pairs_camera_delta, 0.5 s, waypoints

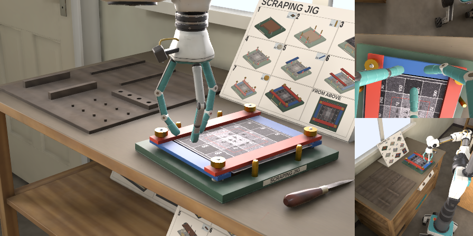R 25 26 1100, 0 93 36, -26 -34 90, 41, tips 0 -27 200, 23 13 199, -23 13 199. Base. Camera 508, 0 -93 -36

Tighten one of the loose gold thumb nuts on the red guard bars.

position x=+25 y=+12 z=-31 rotation rx=+0.0 ry=-53.8 rz=-21.0 grip=+1 thumb thumb_x=+0 thumb_y=+0 thumb_z=+0 index index_x=+0 index_y=+0 index_z=+0 middle middle_x=+0 middle_y=+0 middle_z=+0 | base forward=+0 left=+0 turn_left=+0.0
